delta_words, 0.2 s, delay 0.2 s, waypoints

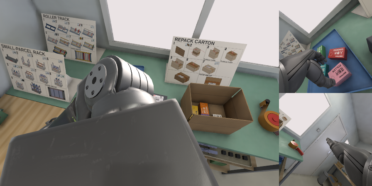R 526 475 -279, 46 77 45, 55 -64 53, 25, tips 47 87 63, 22 121 82, 4 129 85, -15 122 82, -34 104 71. L -85 665 437, -7 100 -1, 15 0 -99, 54, tips 13 -6 104, 18 -73 105, 4 -72 106, -11 -74 102, -23 -74 92. Base. Head 75 57. Camera 1575, 0 83 55, 100 0 0

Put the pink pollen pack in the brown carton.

R right 0 close 1t500500500i500500500r499499500 L down 3 tipaway 0 open 1t501501500i499499500m500498500r500499500l500499500 B500501500
